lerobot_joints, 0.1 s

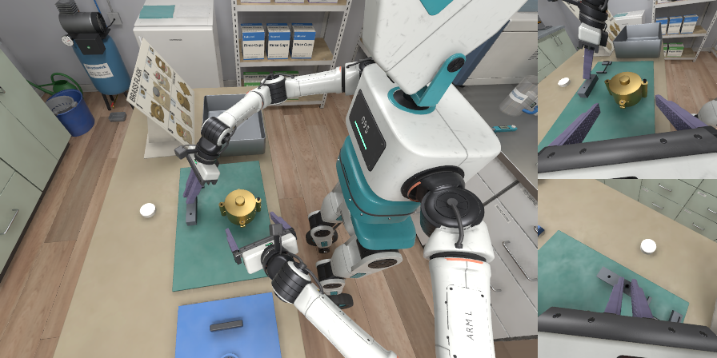R joints 73 13 -73 75 -124 72 31, 628 8 939, 43 23 -87, 47 -88 0, 17. L joints 62 74 -80 123 -74 30 -39, 427 127 965, 30 -76 -57, -93 -37 0, 128. Torso joints 392. Base. Camera 419 445 1615, -6 -60 -80, -100 5 4
{"right_j1.pos": 72.9, "right_j2.pos": 13.5, "right_j3.pos": -73.1, "right_j4.pos": 75.3, "right_j5.pos": -124.0, "right_j6.pos": 72.3, "right_j7.pos": 31.0, "right_grip.pos": 13, "left_j1.pos": 61.8, "left_j2.pos": 74.3, "left_j3.pos": -79.7, "left_j4.pos": 123.0, "left_j5.pos": -74.0, "left_j6.pos": 30.4, "left_j7.pos": -39.3, "left_grip.pos": 100, "t1.pos": 392.0, "forward.pos": 0.0, "left.pos": 0.0, "turn_left.pos": 0.0}

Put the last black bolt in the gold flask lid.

{"right_j1.pos": 73.0, "right_j2.pos": 13.6, "right_j3.pos": -73.0, "right_j4.pos": 75.3, "right_j5.pos": -123.7, "right_j6.pos": 72.3, "right_j7.pos": 30.4, "right_grip.pos": 9, "left_j1.pos": 61.8, "left_j2.pos": 74.3, "left_j3.pos": -79.7, "left_j4.pos": 123.0, "left_j5.pos": -74.0, "left_j6.pos": 30.4, "left_j7.pos": -39.3, "left_grip.pos": 100, "t1.pos": 392.0, "forward.pos": -0.1, "left.pos": 0.0, "turn_left.pos": 0.0}
